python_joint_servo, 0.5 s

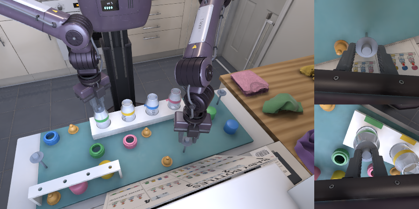R joints 112 40 -124 120 -65 4 136, 398 -163 150, 0 0 -100, -50 87 0, 17. L joints 96 7 -125 55 -64 23 119, 611 104 107, 0 0 -100, 39 92 0, 38. Torso joints 774. Base. Camera 905 -138 670, -63 26 -73, 35 94 3
right.servo_j([1.947, 0.702, -2.158, 2.102, -1.140, 0.078, 2.379])
right.gripper.move(0.017)
left.servo_j([1.669, 0.121, -2.174, 0.956, -1.119, 0.407, 2.072])
left.gripper.move(0.038)
torso.move(0.774)
base.move(0.000, 0.000, 0.000)

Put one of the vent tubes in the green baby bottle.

right.servo_j([1.946, 0.703, -2.159, 2.101, -1.139, 0.078, 2.376])
right.gripper.move(0.038)
left.servo_j([1.671, 0.123, -2.174, 0.958, -1.121, 0.407, 2.072])
left.gripper.move(0.000)
